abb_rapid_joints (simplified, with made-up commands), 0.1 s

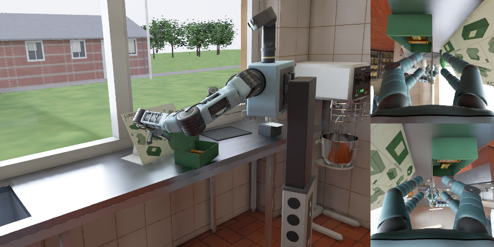R joints 34 43 -28 80 102 -84 -168, 514 -189 1110, 0 81 -59, -100 0 -1, 34, tips 19 -25 131, 19 25 131, -19 26 131, -19 -26 131. L joints 44 52 -48 79 116 -74 -171, 515 190 1109, 0 -81 -59, 100 0 1, 36, tips 19 26 131, 19 -26 132, -19 -26 131, -19 26 131. Torso joints 896. Base. Camera -392 1504 1553, 50 -83 -24, -86 -51 -4
T_ROB_R: MoveAbsJ [34.0,42.7,-28.0,79.5,102.2,-83.6,-167.7], v10, fine, tool0;
T_ROB_R: g_MoveTo 34.4;
T_ROB_R: Set_thumb [18.5,-25.2,131.3];
T_ROB_R: Set_index [18.6,25.5,131.4];
T_ROB_R: Set_middle [-18.6,25.5,131.0];
T_ROB_R: Set_ring [-18.6,-25.6,131.0];
T_ROB_L: MoveAbsJ [44.4,51.5,-48.3,79.1,116.4,-73.9,-171.4], v10, fine, tool0;
T_ROB_L: g_MoveTo 35.6;
T_ROB_L: Set_thumb [18.7,25.8,131.3];
T_ROB_L: Set_index [18.6,-26.0,131.7];
T_ROB_L: Set_middle [-18.6,-25.8,131.2];
T_ROB_L: Set_ring [-18.6,25.8,131.2];
Set_torso [896.3];
Set_base [0.0,0.0,0.0];

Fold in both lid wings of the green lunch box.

T_ROB_R: MoveAbsJ [32.5,40.9,-29.1,80.6,100.2,-80.2,-166.6], v80, fine, tool0;
T_ROB_R: g_MoveTo 23.7;
T_ROB_R: Set_thumb [18.5,-20.2,131.2];
T_ROB_R: Set_index [18.6,19.5,131.4];
T_ROB_R: Set_middle [-18.6,20.5,131.0];
T_ROB_R: Set_ring [-18.6,-20.6,131.0];
T_ROB_L: MoveAbsJ [44.9,47.6,-49.7,76.8,114.6,-73.8,-172.4], v200, fine, tool0;
T_ROB_L: g_MoveTo 24.9;
T_ROB_L: Set_thumb [18.7,20.8,131.3];
T_ROB_L: Set_index [18.6,-20.0,131.7];
T_ROB_L: Set_middle [-18.6,-20.8,131.2];
T_ROB_L: Set_ring [-18.6,20.8,131.2];
Set_base [0.0,-0.1,0.0];
